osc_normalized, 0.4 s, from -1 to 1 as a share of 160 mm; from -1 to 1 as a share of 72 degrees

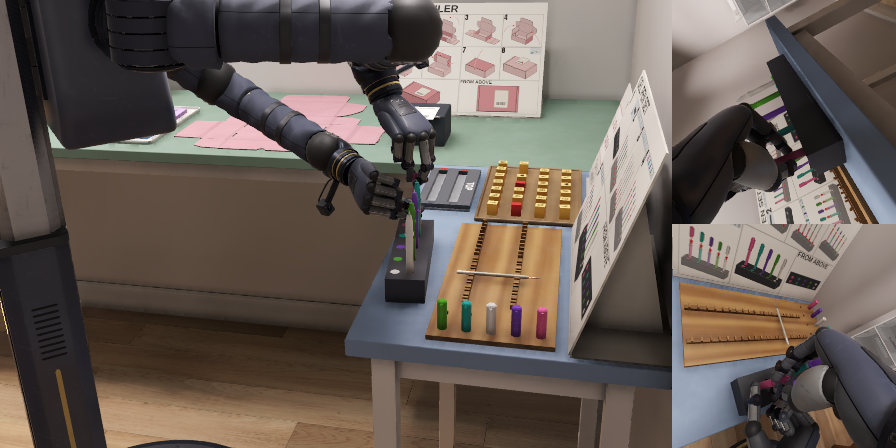R 495 -180 129, 0 0 -100, 13 -99 0, 1, tips 12 39 124, 23 49 123, 6 61 127, -10 43 56, -22 42 51. L 492 -183 66, 72 -65 -26, 67 74 0, 0, tips 15 -36 124, 17 -55 125, 6 -45 63, -10 -43 56, -22 -42 51. Base. Camera -204 -1308 615, 40 83 -39, 89 -45 -5

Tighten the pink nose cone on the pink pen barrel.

[0.000, 0.000, 0.000, 0.000, 0.000, 0.000, 0.58, 0.011, -0.052, 0.004, 0.000, 0.084, 0.004, 0.002, 0.036, -0.001, 0.001, -0.018, 0.030, 0.001, -0.013, 0.032, 0.000, 0.000, 0.000, 0.000, 0.000, 0.000, 1.00, 0.000, 0.000, 0.000, 0.000, 0.000, 0.000, 0.000, 0.000, 0.000, 0.000, 0.000, 0.000, 0.000, 0.000, 0.000, 0.000, 0.000, 0.000]
